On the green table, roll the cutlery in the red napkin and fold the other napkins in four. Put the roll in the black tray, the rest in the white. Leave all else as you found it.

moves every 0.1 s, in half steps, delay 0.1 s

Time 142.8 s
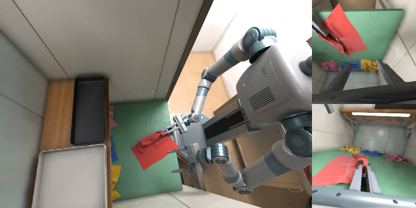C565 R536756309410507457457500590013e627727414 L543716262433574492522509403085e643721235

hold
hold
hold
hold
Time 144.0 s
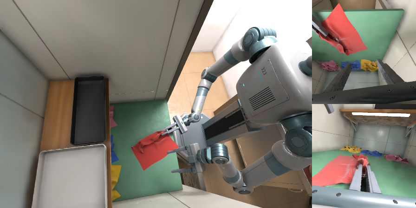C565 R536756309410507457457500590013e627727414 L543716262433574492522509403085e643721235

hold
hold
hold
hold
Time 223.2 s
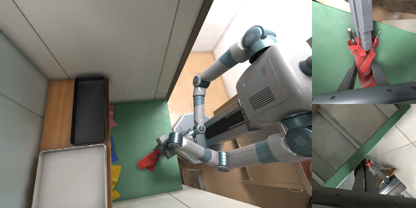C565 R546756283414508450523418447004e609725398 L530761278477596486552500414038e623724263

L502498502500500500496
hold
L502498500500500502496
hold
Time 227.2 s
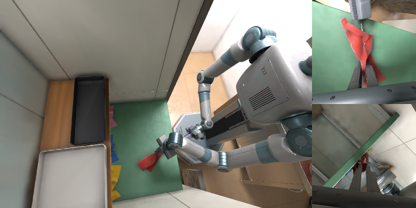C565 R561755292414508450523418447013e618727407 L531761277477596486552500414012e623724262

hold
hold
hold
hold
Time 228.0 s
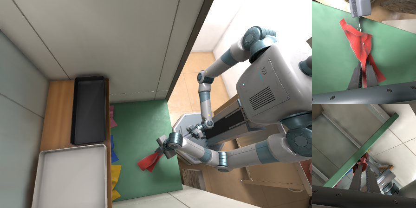C565 R561755292414508450523418447013e619727408 L530761277477596486552500414012e623724262

L500488502501498504500e502502508
L498476502503498505500e500502508
L496470503506496507500
L494466501505496505500
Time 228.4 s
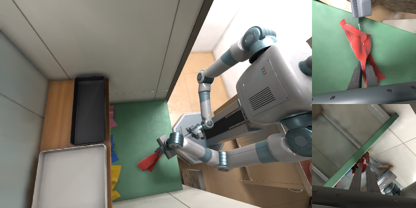C565 R561755292414508450523418447013e618727408 L530759278475596487552502415012e623724263

L494468501505496505500
L494466501505496505500
L495468503506496507500
L491468504508494507500
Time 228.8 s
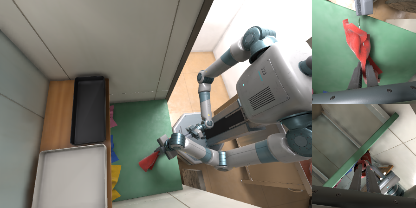C565 R561755292414508450523418447013e618727408 L529753278472595490555507416012e622724263

L487470505508490509500
L481472506508484509500
L479474507508480511500
L475474507510480510500e490498531
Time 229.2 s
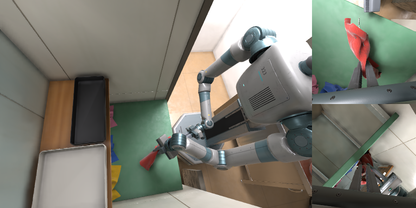C565 R561755292414508450523418447013e618727408 L526748279468594492560514421012e621724265

L475474509511480512500
L475474509508480511500
L485482505506486507500
hold
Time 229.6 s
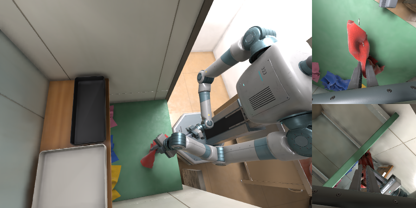C565 R561755292414508450523418447013e618727408 L521744280463593494568523430012e619724270

L500496500500498502500
hold
hold
hold
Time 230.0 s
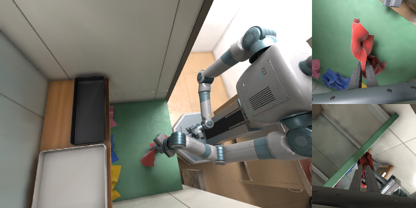C565 R561755292414508450523418447013e618727408 L521744280462592494569524432012e619724271

hold
hold
L502500500
hold
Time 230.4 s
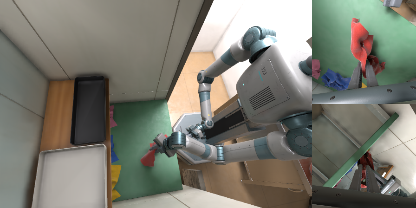C565 R561755292414508450523418447013e618727408 L521744280462592494569524432012e619724271

L502498500
hold
hold
hold
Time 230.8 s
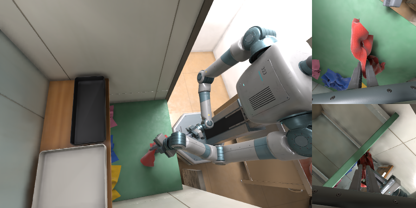C565 R561755292414508450523418447013e618727408 L521744280462592494569524432012e619724271

hold
hold
L500496498502492502500
L495496495503484505500
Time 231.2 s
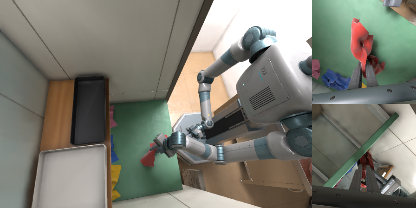C565 R561755292414508450523418447013e618727408 L521744280462592494569524432012e619724271

L492496493504478507500
L492496493502476508500
L492494493502476508500
L492494493501476506500
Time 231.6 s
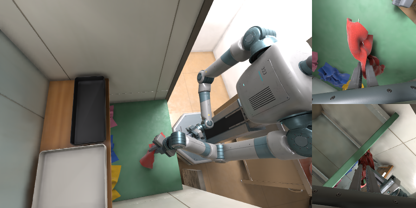C565 R561755292414508450523418447013e618727408 L519744279459591490577528442012e620724274

L494496491501476506500
L492496491502476508500e500500527
L492496493502478508500e502500528
L492496493502478508500
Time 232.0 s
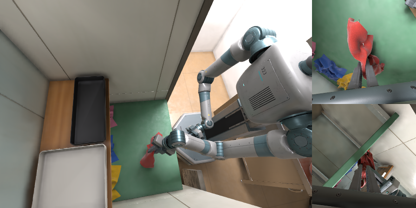C565 R561755292414508450523418447013e618727408 L517743277457589485583532455012e620724278

L494496491501476506500
L494496491502476508500
L494494491504476507500
L494494493504478507500
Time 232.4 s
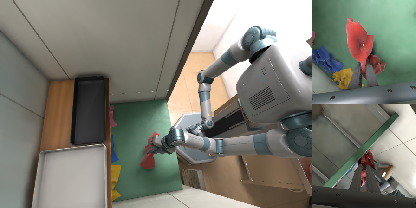C565 R561755292414508450523418447013e618727408 L516743275456587480587536468012e620724282

L494494493502476508500
L492496493502476508500
L492496491501476506500
L494496491503478505500e489496506
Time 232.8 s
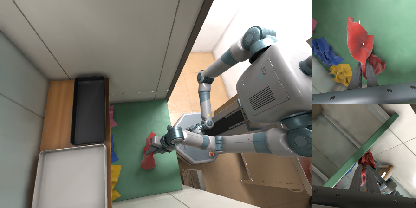C565 R561755292414508450523418447013e618727408 L514742274455586475589541481012e620723286

L494494491504478507500e490498490
L494494491502476508500e490498492
L494494491502476508500e490496502
L495496495501478506500e488496501
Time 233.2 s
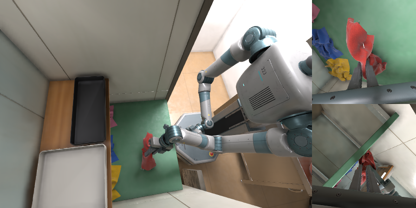C565 R561755292414508450523418447013e618727408 L513742272456585470589545495012e618723286

L497496496503486504500
hold
hold
hold
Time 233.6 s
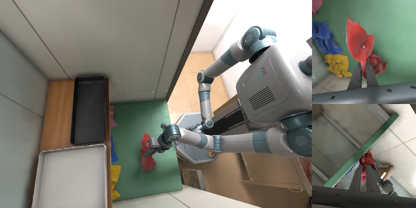C565 R561755292414508450523418447013e618727408 L512742272457584467588546503012e617723286

hold
hold
hold
hold
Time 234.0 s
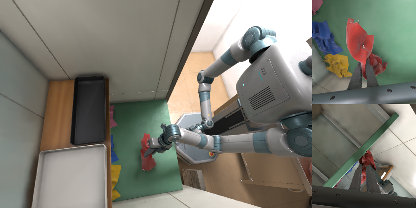C565 R561755292414508450523418447013e618727408 L512742272457584467588546503012e617723286

hold
L496508501500498498500
L492516502501496496500
L488522502501496494500
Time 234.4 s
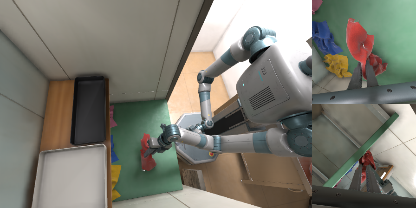C565 R561755292414508450523418447013e618727408 L512743272458584467589546504012e617722286

L488524502503496493500
L488524502502498491500
L488524502502498491500
L489524504502498491500e474490495
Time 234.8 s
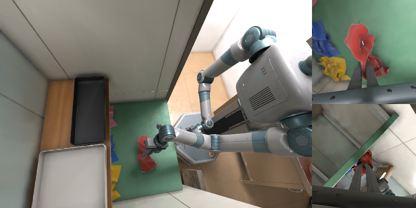C565 R561755292414508450523418447013e618727408 L509747272463587467591541506012e613721287

L487522505503496493500e473490487
L486520503503496493500e472490481
L488520502502498491500e472488481
L490518502502498491500e471486488
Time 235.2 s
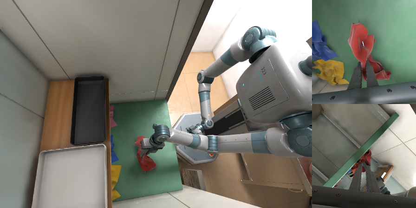C565 R561755292414508450523418447013e618727408 L506752273468589467593536509012e608719286

L491518504502498491500
L489518504502498491500
L489516504502498491500
L489518504504498491500
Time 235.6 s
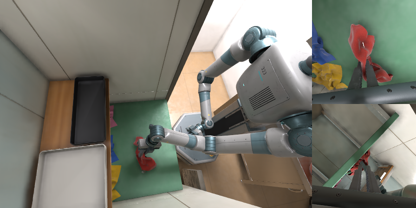C565 R561755292414508450523418447013e618727408 L504756273474591468595531510012e604717284

L489516504504498491500
hold
L498506502
L502506500500500500500
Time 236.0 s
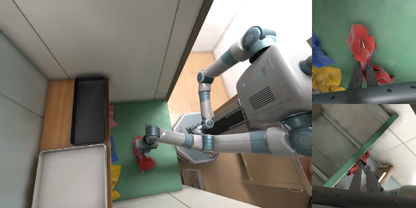C565 R561755292414508450523418447013e618727408 L502758274479593469596526512012e599714285

hold
hold
hold
R498494509494504489503 L502502500500500500518
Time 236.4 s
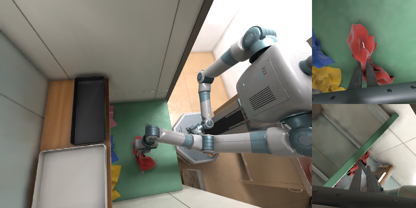C565 R561755292414508450523418447013e618727408 L502758274479593469596526512012e599714285

R493488516485508479505e501500512 L502500500500500500532
R490484522480512472500
R488484523480512472500 L504494499
R490484522480512472500 L507476505
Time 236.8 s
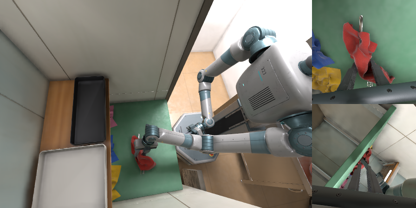C565 R559753295413515453510412454018e619727409 L502758274479593469596525512044e598714285

R490484522480512472505 L511460512500500500504
R490484522479512470500 L514450518
R490484522479514470500 L514448518
R490484522479514470500 L515450515
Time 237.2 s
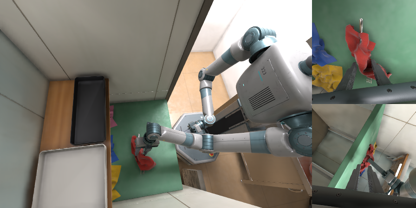C565 R557750299413525457489407466023e621727412 L504751276479593469596526512048e598714286

R490484521480514472504 L517454511500498502500
R488484521478516474500 L523464503506488507500
R486484521477520476500 L526474497513478512503
R486484519477522478500 L530482489517472515500e525514503
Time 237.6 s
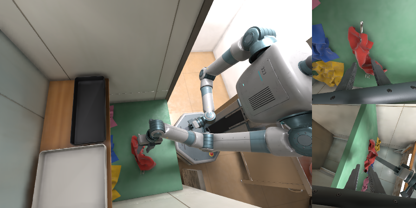C565 R555748303415535461470407481027e623727413 L507744278478593470595528516048e599714288

R485484517477524480504 L532484485517470515500e526516488
R485486517477524480500 L533488481517470515500e530516488
R485486517477524478503 L531488481517468515500e530516488
R484486520477522478500 L533490483517468515500e532516495
